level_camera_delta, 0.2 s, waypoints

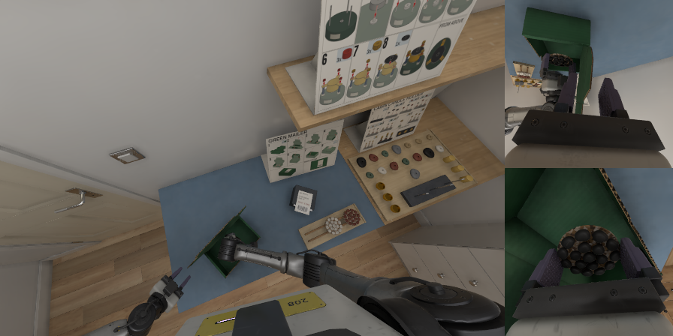R -91 892 -58, 0 100 0, 29 0 -96, 89. L -277 774 -159, 34 78 52, -77 -9 63, 36. Base. Head -12 69. Camera 975, 0 93 36, 100 0 0

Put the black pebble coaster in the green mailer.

R500535500500500500487 L500500500 B500500500
